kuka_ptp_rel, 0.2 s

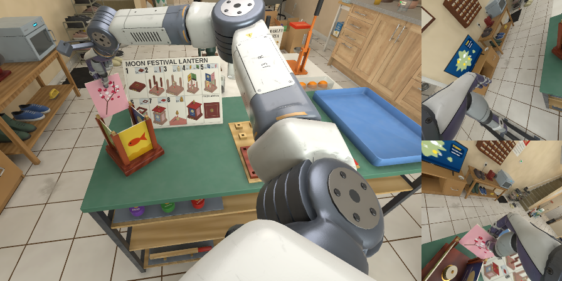R joints 114 44 -120 70 85 -47 37, 739 -358 293, 11 -2 -99, 99 -10 11, 0, tips 15 38 124, 24 53 125, 7 51 125, -10 43 56, -22 41 51. L joints 81 25 -68 101 50 -96 65, 594 52 274, 0 0 -100, -100 0 0, 96, tips 15 12 123, 21 -106 124, 4 -106 125, -13 -107 122, -28 -104 102. Torso joints 725. Base. Head -54 44. Camera 98 -67 621, 42 -58 -69, -81 -58 0

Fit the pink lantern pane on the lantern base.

R: PTP_REL {A1 -1.18, A2 0.17, A3 -0.40, A4 0.21, A5 -0.39, A6 1.50, A7 0.29}
R: GRIP(0.1)
